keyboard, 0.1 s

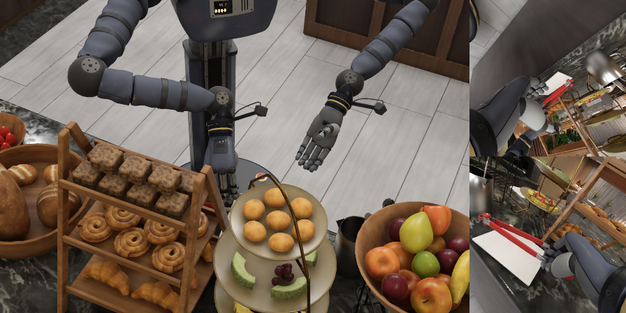R 5 1132 1004, 14 95 -28, -7 -27 -96, 0, tips 16 39 124, 21 54 126, 4 51 124, -12 49 120, -27 49 109. L 210 1079 1089, -49 -18 -85, 16 -98 12, 80, tips 15 0 124, 21 -95 125, 4 -95 125, -13 -95 121, -28 -95 107. Camera 1249, 1 71 70, 100 -1 0

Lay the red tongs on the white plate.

L> d8 r6 w6
